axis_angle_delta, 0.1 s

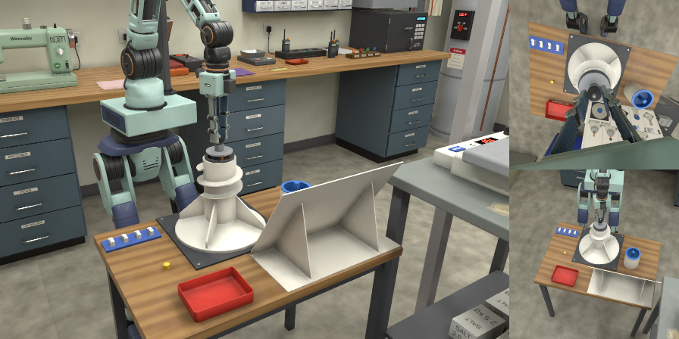R 417 39 316, 1 -1 -100, -33 94 -1, 30. Base. Camera 1421 -655 737, -71 58 -40, 63 77 1

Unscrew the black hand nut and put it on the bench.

position: 0.0 0.0 0.0; rotation: 0.00 0.00 1.00 2.3; gripper: 0.0
base: 0.0 0.0 0.0
